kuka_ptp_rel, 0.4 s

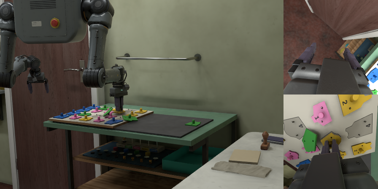R joints -24 -3 4 117 -17 -93 -46, 290 -237 55, 0 0 -100, 86 -52 0, 12. L joints -10 7 16 114 -48 -77 49, 437 330 130, 42 9 -91, 20 -98 0, 94. Torso joints 536. Base. Camera -1921 -925 503, 96 24 -16, 24 -97 -3

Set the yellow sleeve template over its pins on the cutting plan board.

R: PTP_REL {A1 0.02, A2 0.07, A3 0.09, A4 -0.34, A5 -0.01, A6 0.33, A7 -0.05}
R: GRIP(0.2)
